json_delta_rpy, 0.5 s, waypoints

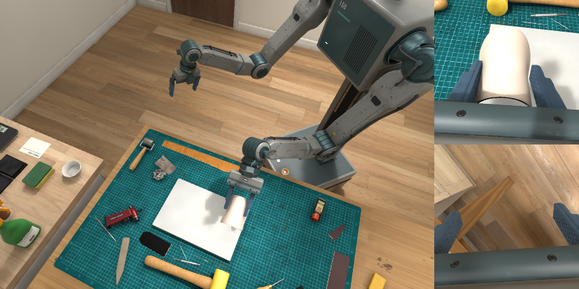R 709 -261 60, 26 -2 -97, -95 -20 -25, 110. L 713 339 89, 56 60 -58, 73 -69 -1, 56. Camera 871 569 923, -20 -49 -85, -93 37 0

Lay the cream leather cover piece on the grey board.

{"right": {"position": {"x": 0.4, "y": -0.6, "z": -0.4}}, "left": {"position": {"x": 100.8, "y": -37.9, "z": -12.6}, "rotation": {"roll": 0.0, "pitch": -0.4, "yaw": 0.0}}}
